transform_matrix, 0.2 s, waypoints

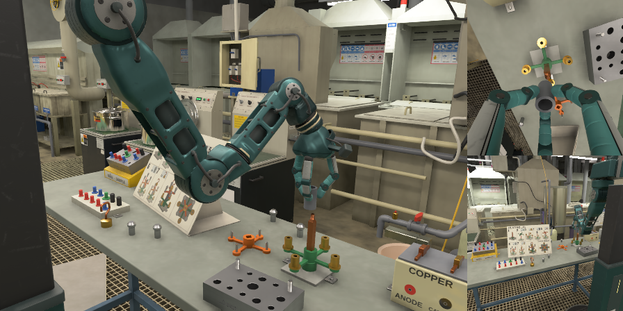R 505 -131 198, 0 0 -100, -74 67 0, 23, tips 0 -19 151, 17 10 152, -18 10 151. Base. Camera -225 -583 491, 70 68 -24, 70 -71 1
matrix: -0.670 -0.743 0.004 0.505 -0.743 0.670 -0.001 -0.131 -0.002 -0.003 -1.000 0.198; gripper: 0.023; thumb: 0.000 -0.019 0.151; index: 0.017 0.010 0.152; middle: -0.018 0.010 0.151
base: 0.000 0.000 0.000

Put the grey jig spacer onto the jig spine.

matrix: -0.682 -0.732 -0.001 0.497 -0.732 0.682 -0.006 -0.143 0.005 -0.003 -1.000 0.200; gripper: 0.008; thumb: 0.000 -0.005 0.145; index: -0.001 0.000 0.142; middle: 0.000 0.000 0.142
